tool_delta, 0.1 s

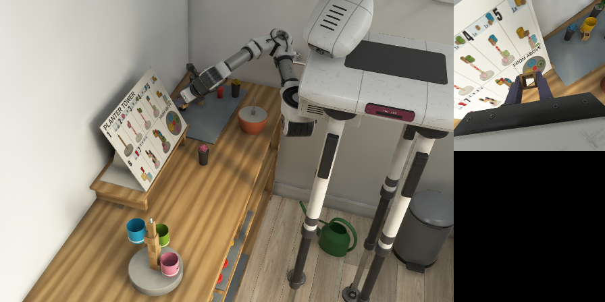R -128 1084 1533, -48 76 43, 67 0 74, 28. Base. Camera 2164, 2 66 75, 100 -4 0

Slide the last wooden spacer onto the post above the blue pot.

R488455465504499497473 B500500500
